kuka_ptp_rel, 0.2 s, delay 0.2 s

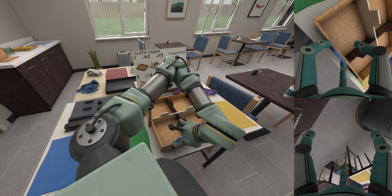R joints -2 126 5 120 -83 88 92, 335 -408 241, 0 0 -100, 0 100 0, 142, tips 0 -82 147, 71 41 147, -71 41 147. L joints 99 27 -103 139 -138 133 136, 337 195 98, 12 44 -89, 24 86 46, 66, tips 0 41 146, 36 -20 146, -36 -20 146. Torso joints 348. Base. Head 58 40. Camera 69 71 542, 40 65 -64, 85 -53 0

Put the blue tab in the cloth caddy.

L: PTP_REL {A1 -0.22, A2 -0.02, A3 -0.17, A4 0.11, A5 -0.24, A6 -0.06, A7 0.22}
L: GRIP(51.3)
L: SET_index({index_x -0.4, index_y 0.4, index_z 1.4})
